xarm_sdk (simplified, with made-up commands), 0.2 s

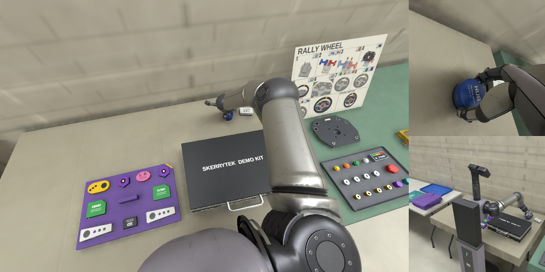R 615 -276 24, 0 0 -100, 65 -76 0, 48, tips 13 9 105, 20 70 105, 5 69 105, -8 34 50. Base. Head -14 57. Camera 119 -19 662, 52 -13 -84, -25 -97 0
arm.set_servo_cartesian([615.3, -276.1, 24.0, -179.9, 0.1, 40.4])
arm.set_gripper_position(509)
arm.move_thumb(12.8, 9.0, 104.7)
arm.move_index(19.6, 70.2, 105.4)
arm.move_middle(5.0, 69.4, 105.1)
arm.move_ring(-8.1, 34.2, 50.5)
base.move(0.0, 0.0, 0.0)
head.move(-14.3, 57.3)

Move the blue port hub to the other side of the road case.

arm.set_servo_cartesian([615.5, -276.4, 72.0, -179.9, 0.1, 40.3])
arm.set_gripper_position(351)
arm.move_thumb(13.6, 26.1, 102.5)
arm.move_index(18.8, 60.8, 104.6)
arm.move_middle(4.9, 60.0, 103.3)
arm.move_ring(-8.1, 34.2, 49.6)
base.move(0.1, 0.0, 0.0)
